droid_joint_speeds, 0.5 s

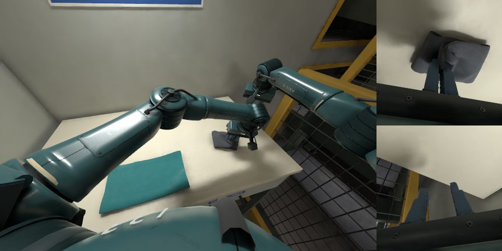R joints 88 12 -82 45 -113 78 -132, 697 -149 966, 37 -8 -93, 25 97 1, 39. L joints 88 -13 -109 52 -101 77 -103, 555 -76 860, 30 18 -94, -15 98 13, 5. Torso joints 373. Base. Head 15 42. Camera 110 22 1308, 72 19 -67, 26 -97 0

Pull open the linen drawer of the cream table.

[0.00, 0.00, 0.00, 0.00, 0.00, 0.00, 0.00, 0.65, 0.05, 0.21, 0.19, 0.28, 0.01, -0.31, 0.16, 0.67, 0.000, 0.000, 0.000, 0.000, 0.00, 0.00]
